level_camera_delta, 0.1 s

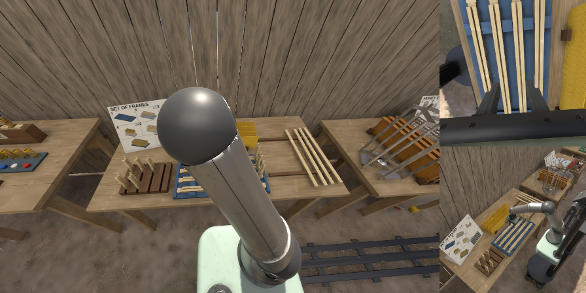R -50 570 434, 0 100 0, -6 0 100, 41. Base. Camera 762, 0 77 64, 100 0 0

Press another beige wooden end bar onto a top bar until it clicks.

R446501503500500500500 B500500500
